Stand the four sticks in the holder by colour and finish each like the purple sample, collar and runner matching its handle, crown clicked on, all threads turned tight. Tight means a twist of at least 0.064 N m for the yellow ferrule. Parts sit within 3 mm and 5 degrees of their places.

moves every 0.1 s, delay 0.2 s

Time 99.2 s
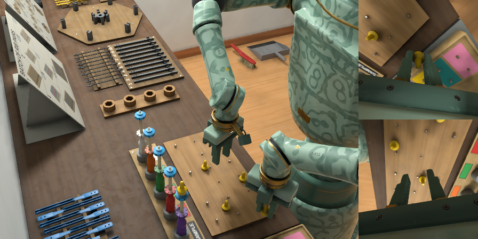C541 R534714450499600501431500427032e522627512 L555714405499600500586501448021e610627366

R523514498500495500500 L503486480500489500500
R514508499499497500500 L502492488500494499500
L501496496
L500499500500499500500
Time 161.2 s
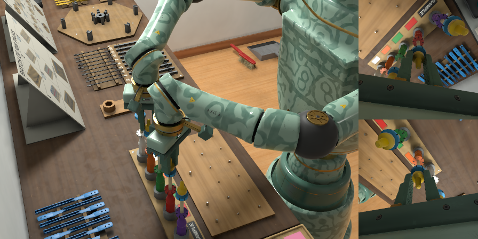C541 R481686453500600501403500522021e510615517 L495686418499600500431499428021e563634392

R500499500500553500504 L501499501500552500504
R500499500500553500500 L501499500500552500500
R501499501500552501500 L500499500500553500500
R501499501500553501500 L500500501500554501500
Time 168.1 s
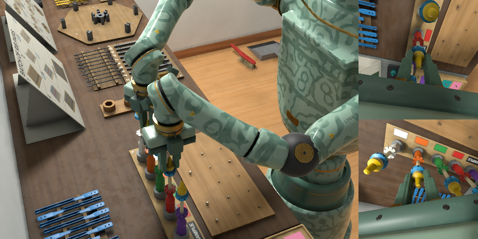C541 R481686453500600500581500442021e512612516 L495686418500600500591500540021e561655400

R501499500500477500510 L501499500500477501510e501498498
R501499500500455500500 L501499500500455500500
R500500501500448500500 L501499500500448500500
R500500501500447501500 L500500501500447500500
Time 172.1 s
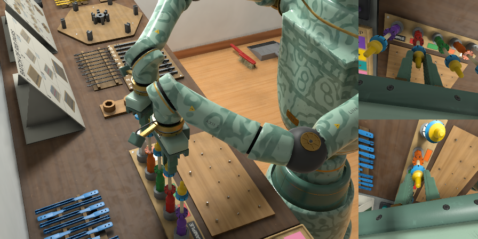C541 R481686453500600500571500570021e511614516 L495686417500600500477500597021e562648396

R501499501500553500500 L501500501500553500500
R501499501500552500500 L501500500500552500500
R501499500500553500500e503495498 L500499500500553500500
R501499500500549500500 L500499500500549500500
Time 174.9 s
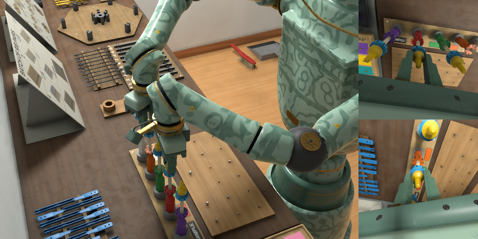C541 R481686453500600501576499565020e511613516 L495686418500600500483500599021e561647395

R501500501500537500500 L501499500500537500493
R501499501500536500493 L500499500500536500504
R500499500500531500500 L500499501500531500500
R501499500500525500500 L501499501500524500500
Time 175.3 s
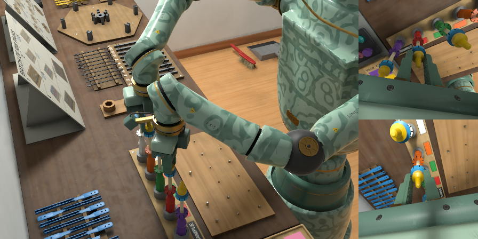C541 R481686453500600501599500514021e511613516 L495686417500600500539500592021e561650397

R501499501500514500500 L501500501500513500500
L501500501500505500500
R501500500500501500504
hold
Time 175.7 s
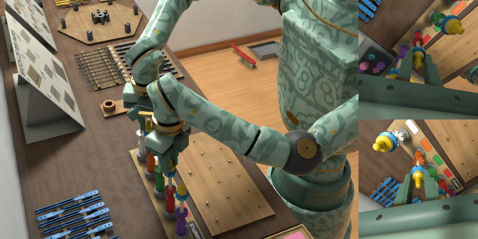C541 R481686453500600501600500491021e511613516 L495686417500600500559500581021e561651398

R501499500500500500500
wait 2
R501499501500508500500
R501499501500516500500
R500499500500517500500
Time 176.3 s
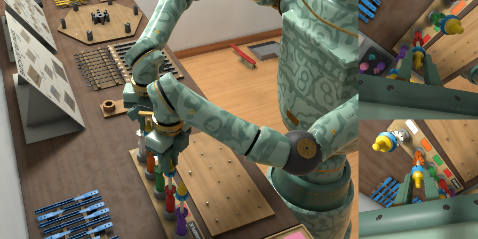C541 R481686453500600501599500489021e511613516 L495686418500600500559500581021e561651398

R500499500500514500500
R501499500500509500500
hold
hold
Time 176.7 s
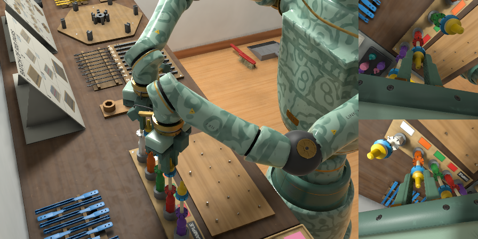C541 R481686453500600501595500468021e511613516 L495686418500600500559500581021e561651398

hold
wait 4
R501499501500501500511 L500499501500501500511
hold
L501499500
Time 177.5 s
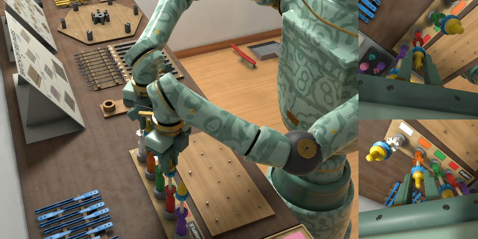C541 R481686453500600501594500467023e511613516 L495686418500600500559500581022e561651398

R501500500
R501497500 L501497500
R501492500 L500492500
R500485500 L500485500
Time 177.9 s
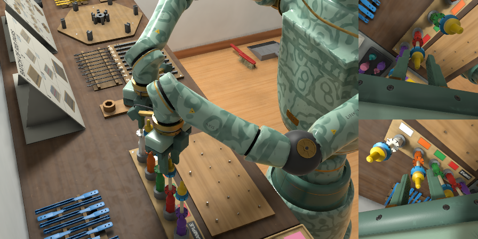C541 R481685453500600501594500466032e511612516 L495686418500600500559500581032e561651398

R500478500 L501479500
R503476504499496500500 L507475498500497500500
R507478512500489500500 L518474496500493500500e510478479
R511482519500484500500 L530480493500489500500e520480468
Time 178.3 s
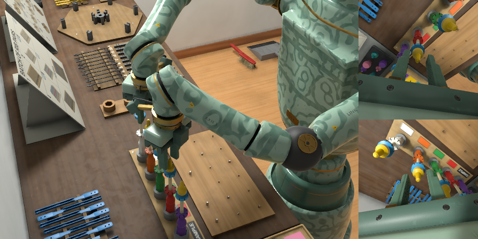C541 R481678453500600501594500467032e512608517 L495678417500600500559500581032e561645396

R515487523500482500500 L541488491500487500500
R517492526500481500500 L541495492501488499500
R517495527500481500500e499485529 L531498494501491499500
R515497523501484499500e501488523 L518500497500494499500
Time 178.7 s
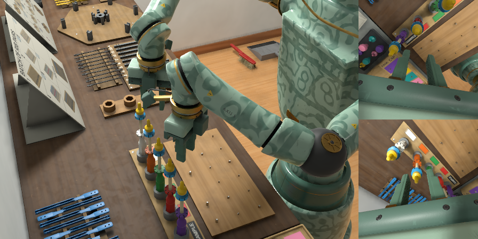C541 R486671462500600500600500492032e511600530 L509671414498600499544501590032e572638381

R512499518501488499500e501492517 L508500499
R508500511500493499500
R503500505500497500500
hold
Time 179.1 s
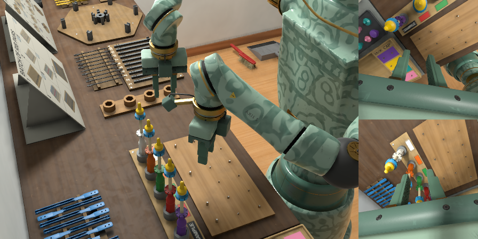C541 R492670471500600500599500513032e512596538 L515671413499600499538501593032e575638378

L501500500
hold
hold
hold
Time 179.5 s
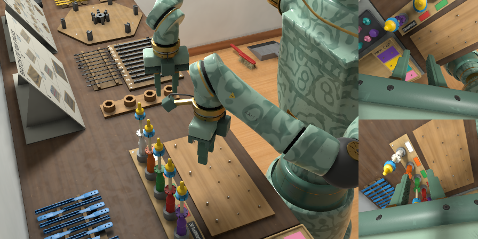C541 R492670471500600500599500515032e512596538 L515671413499600500538501593032e575638378

R500500500
hold
hold
hold
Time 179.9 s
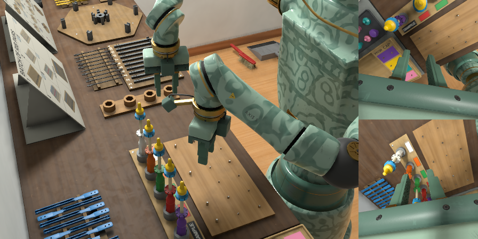C541 R492671471500600500599500515032e511596538 L515671413499600500538501593032e575638378

hold
hold
hold
hold
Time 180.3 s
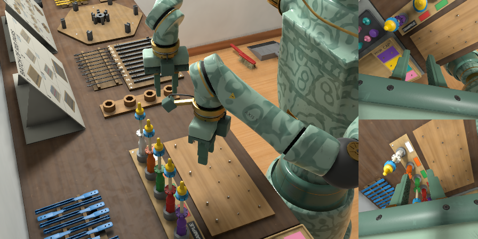C541 R492671471500600500599500515032e511596538 L515671413499600500538501593032e575638378

done
